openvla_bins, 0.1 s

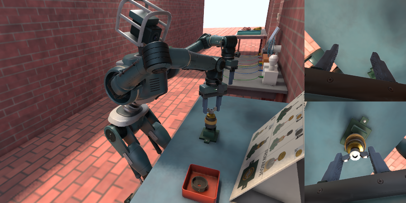R 269 36 869, 6 91 41, -96 16 -23, 54. L 410 -117 1072, 5 92 40, 34 36 -87, 69. Base. Camera 544, -5 -91 -41

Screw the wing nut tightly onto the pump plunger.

128 128 128 128 128 128 142 128 128 128 128 128 128 161 128 128 128
